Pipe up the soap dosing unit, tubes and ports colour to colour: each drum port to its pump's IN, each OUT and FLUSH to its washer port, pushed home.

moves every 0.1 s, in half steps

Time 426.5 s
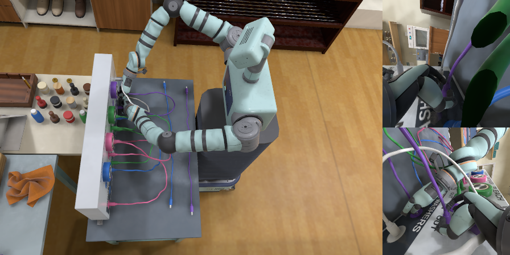C564 R452805435443582497505500400007t517525591i517551592m506538553e513720499 L452834432442581506504510401008t516476590i515449592m506462552e515761356

R522494501t500495499i500506499m500499502 L521496499t500504500i500496499
R517494500t499496500i499505500m500500505 L518496498t500503500
R511498500t498499500i498504500m500500505 L512496498t499500500i499496500m500501504
Rt498500501m500500505 Lm500502506
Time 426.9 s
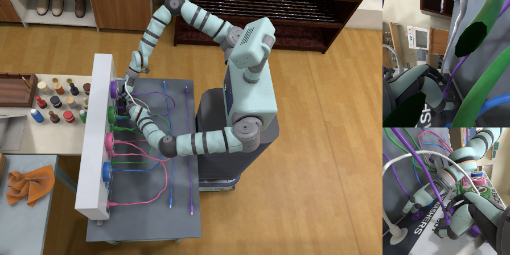C564 R455804435443582497505500400013t516521590i516556592m506537557e514722503 L455834432442581506504510401013t516479590i515445591m506462553e516764352

Rm499500505 Lt498499501m500502506
Ri499500500m499499504 Lm500500505
Lt499500500m500500504
hold
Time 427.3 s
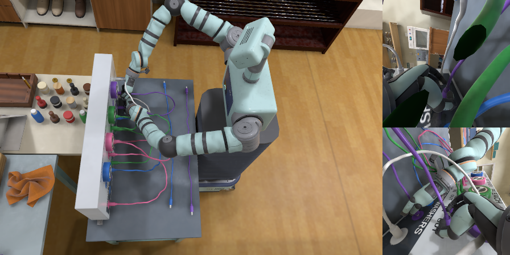C564 R455805435443582497505500400013t515522591i514557591m505536562e514722503 L455834431442581506504511401012t514478590i514444591m506464561e516764352

R506496498
L504496499
hold
L504496499
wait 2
R502498499t500505500i500495500 Lt500495500i500504500
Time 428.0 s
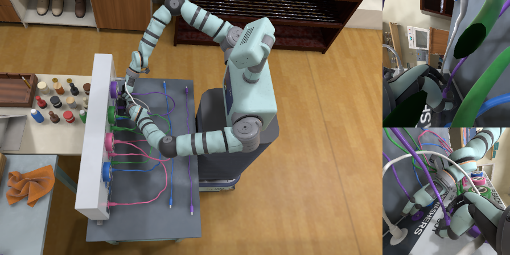C564 R455805435443582497505500400012t515522591i514557591m505536562e514722503 L455834431442581506504511401012t514478590i514444591m506464562e516764352

R500498500 L501498497
Ri501495500 Li500505500
Rt500502500i501495500 Li500505500
Ri501495500 Lt500499500
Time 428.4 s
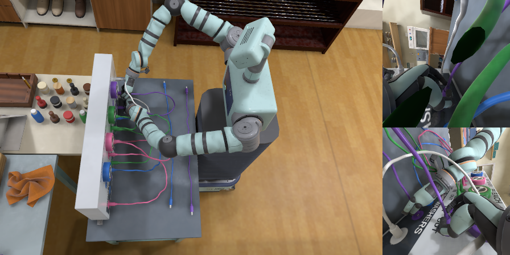C564 R455805435443582497505500400006t515526591i515552592m505536562e514721502 L455834431442581506504511401005t514474590i515448591m506464562e516764352

Rt500502500i500495500 Lt500499500i500505500
Rt500502500i500495500 Lt500498500i500505500
Rt500503500i500495500 Lt500497500i500505500
Rt500501500i500499500 Lt500496500i500499500
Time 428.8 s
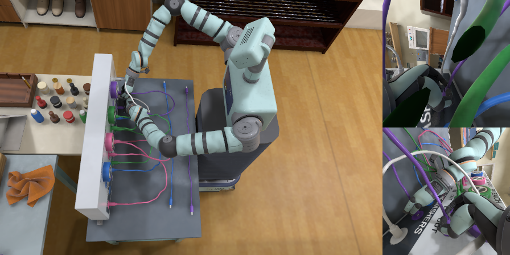C564 R455805435443582497505500400001t515528591i515547593m505536562e514721502 L455834431442581506504511401001t514472591i515453592m506464562e516764352

Rt500504498i501496498 Lt500499499i500502498
Rt501508496i502492495m500500498 L502496499t501496497i501506496m500500499
R499496498t501510495i502489494m500500497 L500496500t501493496i502510495m500500497
R497496499 L497498499t501492496i502510495
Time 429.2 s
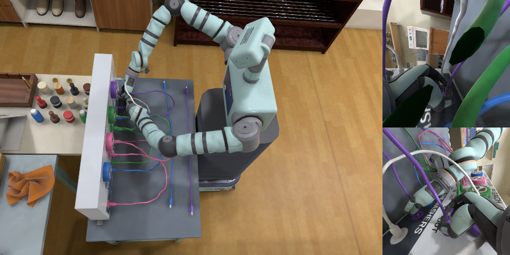C564 R454805435443582497505500400000t515529590i517545592m505536560e514721502 L455834432442581506504511401001t515472590i515453592m506464561e516764353

R493498498m501500497 L493498498t501491496m500500497
R487500498 L486498497m500500497
R480500499m500500497 L480498497
R476500498 L476500494t500490496m500500497
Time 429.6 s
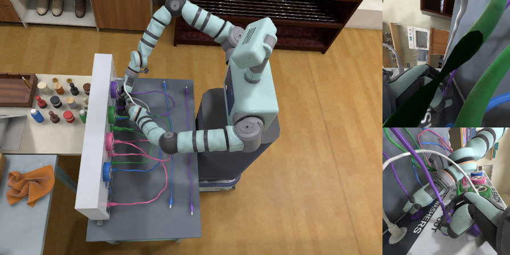C564 R454804435443582497505500400000t516529590i517545592m506536557e513720499 L454834432442581507504511401001t516472590i516454591m506464557e515762356

R474502499 L476502492
R474504499m500500498 L473502490
R473506501 L471504491m500499498
R471504502 L470502494
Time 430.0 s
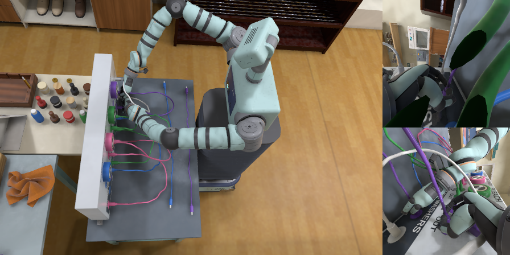C564 R453804435442582497505500400000t516530589i517545591m505536555e512720496 L453833432442581507503511401001t517472590i516454591m506464555e515760359

R475502502m500501499
R477500502
L477500489
R478500499
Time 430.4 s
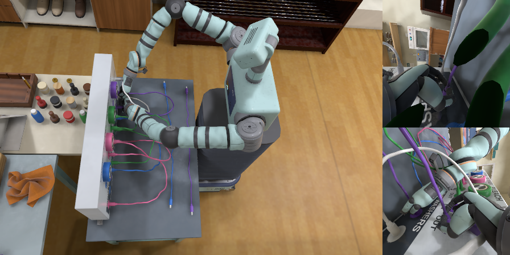C564 R452805435443582497505500400000t516530589i517545591m505537553e512720496 L452833432442581507503511401001t517472590i517454590m506463553e514759360

hold
hold
R492500501m500501499 L495502491t499491496
R504498501t499504499i500495497m500500501 L508500493t498495497i500504498m500500501
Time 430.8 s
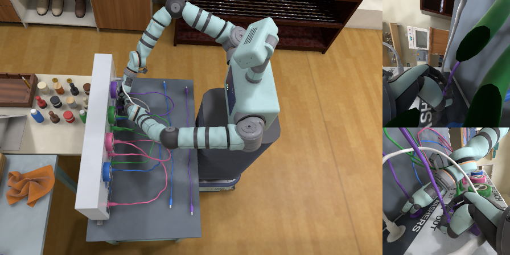C564 R452804435442582497505500400000t516530589i517545592m505537553e512720497 L452833432442581507503510401001t517472590i517454591m506463553e515760358

R506500500t498496501i499504499m500500505 L508498493t498502499i499496499m500500505
Rt498491502i498512500m500499509 Lt498508501i498490500
R506492500t498491502i497513500 L508492497t499509502i498489501m500500505
R513488500t499494500 L510488499t499507501i498489501m500500505
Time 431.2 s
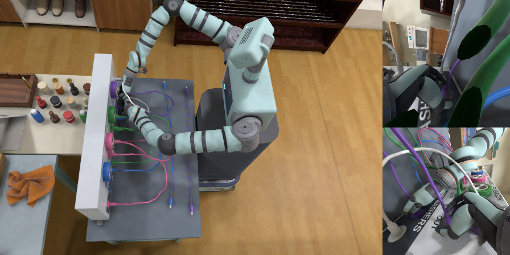C564 R452805435443582497505500400010t514523591i515555591m505537561e513720500 L453834431442581506504510401010t514477590i515445591m506463558e515763354

R519484500i499503500 L519484500t500503500i499496500
R524476502 L526476497
R531464521 L533458480i500501500
R537456538 L541442462i500501500
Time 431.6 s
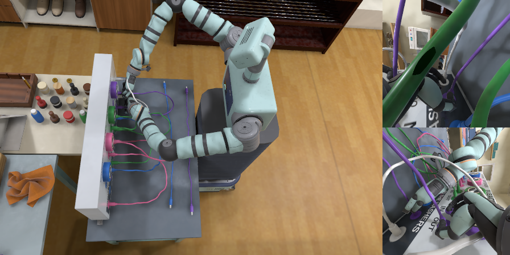C564 R456801436443582497505500400014t514521590i514558591m505537562e517717505 L457830431442581506504510401015t514479590i514441591m506463562e516763346

R542452545 L546434451
R542450546 L548434449
R540448547 L546434451
R540448547 L544436452
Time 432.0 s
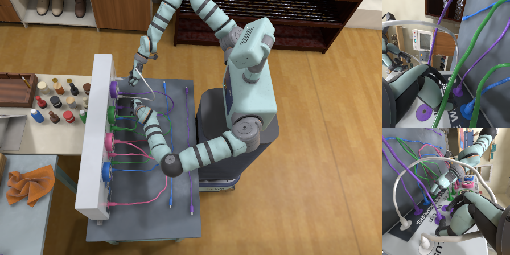C564 R465789448442582497505500400013t514522590i514558591m505537562e526706513 L467814419442581506504511401015t514480590i514442591m506463562e520756329

R542450546t500499501 L546434451
R541454549502502499500t500498501 L548434451
R535464551502510499500 L546434451
R531478551502518499500t500499500e546494541 L544436450
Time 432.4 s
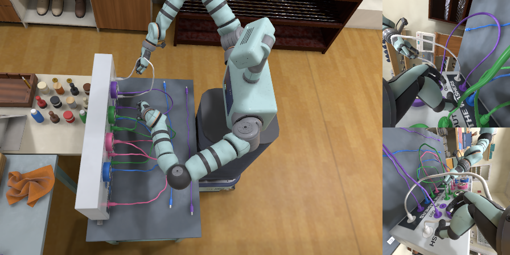C564 R473780459442582499502500400014t514521591i514558591m505537562e538695519 L477800408442581506504511401015t514479590i514442591m506463562e525746316

R526488548503524501500e543512548 L543444448499496498500
R521494546503530501500e536516542 L541456449499490498500
R521498546503532501500e533520539 L532470459497480499500
R520500544503530501500 L523482470496472499500
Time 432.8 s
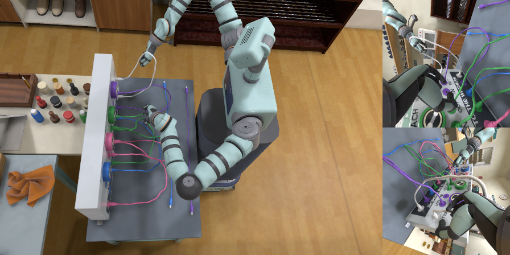C564 R478780470443581512480501402015t514520591i514558591m505537562e548699530 L485791398442581501512510401015t514479590i514442591m506463562e533739306

R512498528501518502500 L514490485497478499500
R505496509
R503496501500502500500
hold
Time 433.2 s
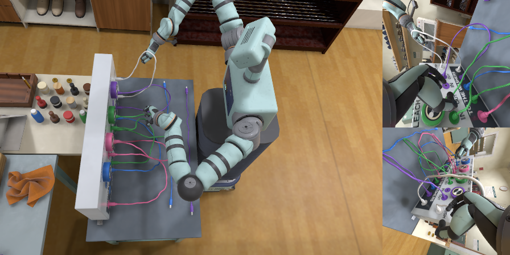C564 R479780474443581517472501404015t514520591i514558591m505537562e550701533 L486790396442582494522509403015t514479590i514442591m506463562e533740306

hold
R504496499
hold
R507498514e513512508 L507496491498490501500
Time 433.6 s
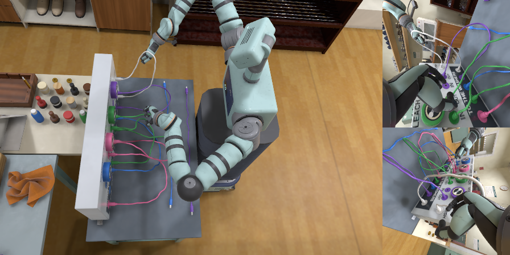C564 R479780474444581518472501404015t514520591i514558591m505537562e550701533 L486790395442582494522509403015t514479590i514442591m506463562e533740306

R511500536e535528528 L515496478498474501500
R513500548e546538539 L521496469496466501500
R515496554e548536538 L520494467494462502500
R518500555e548536534 L518496468496462499500
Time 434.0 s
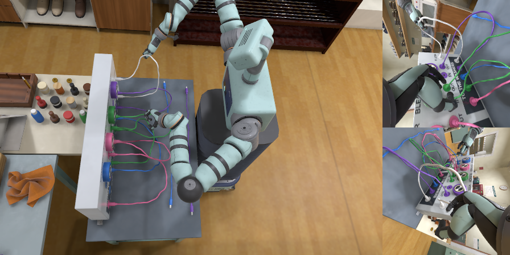C564 R481781484444581517472501404015t514520591i514558591m505537562e560709540 L490790389445581479544506410015t514479590i514442591m506463562e533741305

R515502554e546538528 L514496469496462499500
R512504551e546540526 L509498467496462499500
R512502551 L505498466496462499500
R514502552 L507496466494462500500
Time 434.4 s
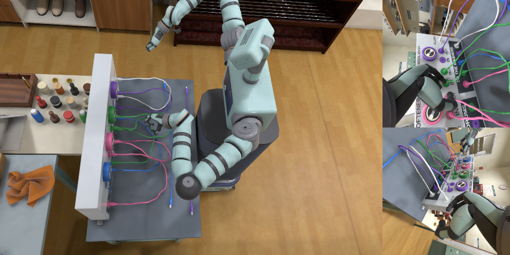C564 R484782496444581517472501404015t514520591i514558591m505537562e571718546 L492789381454580462568504427015t514479590i514442591m506463562e531741307

R516502551 L513496466494462500500
R516502550502506499500 L519496465496462501500
R515504548503514501500e536516504 L524496466496462501500
R516504543503520501500e533510503 L526496467494462500500
